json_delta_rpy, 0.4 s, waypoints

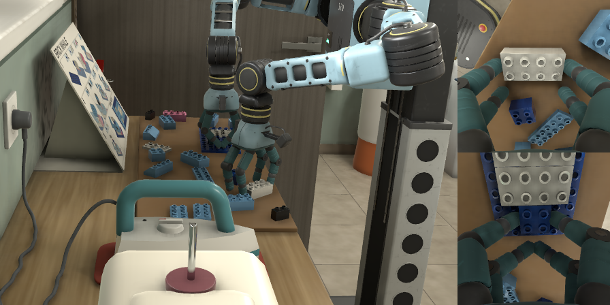R 394 62 35, -4 0 -100, -100 5 4, 26, tips 18 -20 130, 19 23 131, -19 6 126, -19 -6 126. L 361 320 30, 0 -1 -100, 79 61 0, 61, tips 18 38 131, 19 -40 131, -19 -39 131, -19 39 131. Base. Camera 583 1559 506, -13 -94 -31, -99 12 6

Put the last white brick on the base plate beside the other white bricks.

{"right": {"position": {"x": -0.3, "y": -1.5, "z": 29.7}, "rotation": {"roll": 0.2, "pitch": 0.0, "yaw": 0.0}, "grip": 0.58, "thumb": {"thumb_x": 0.0, "thumb_y": -28.1, "thumb_z": 0.1}, "index": {"index_x": 0.0, "index_y": 25.1, "index_z": -0.9}, "middle": {"middle_x": 0.0, "middle_y": 32.1, "middle_z": 4.1}, "ring": {"ring_x": 0.0, "ring_y": -32.6, "ring_z": 4.1}}, "left": {"position": {"x": 0.5, "y": 0.1, "z": -0.3}, "grip": 0.47, "thumb": {"thumb_x": 0.0, "thumb_y": -6.3, "thumb_z": -1.0}, "index": {"index_x": 0.0, "index_y": 8.8, "index_z": -0.9}, "middle": {"middle_x": 0.0, "middle_y": 12.6, "middle_z": -1.0}, "ring": {"ring_x": 0.0, "ring_y": -12.1, "ring_z": -1.0}}, "base": {"forward": 0.0, "left": -0.1, "turn_left": 0.0}}
